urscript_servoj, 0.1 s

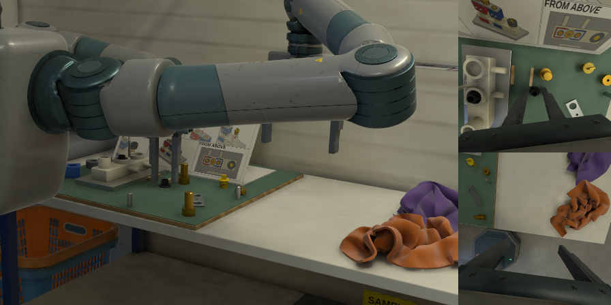R joints 116 78 -91 124 -72 107 -131, 417 -433 220, 0 0 -100, 0 -100 0, 128. L joints 94 16 -100 93 -86 81 -88, 600 4 36, 0 0 -100, 26 -97 0, 41. Torso joints 546. Base. Camera -775 -967 495, 84 49 -23, 51 -86 4
servoj([2.0172, 1.3603, -1.5823, 2.1652, -1.2480, 1.8655, -2.2877]) # right
rq_move(0) # right
servoj([1.6466, 0.2719, -1.7430, 1.6294, -1.5095, 1.4117, -1.5323]) # left
rq_move(174) # left
set_torso([0.546])
set_base([0.000, 0.000, 0.0000])

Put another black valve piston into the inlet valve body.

servoj([1.6466, 0.2702, -1.7429, 1.6271, -1.5082, 1.4132, -1.5330]) # left
rq_move(254) # left
set_base([0.000, 0.000, 0.0001])
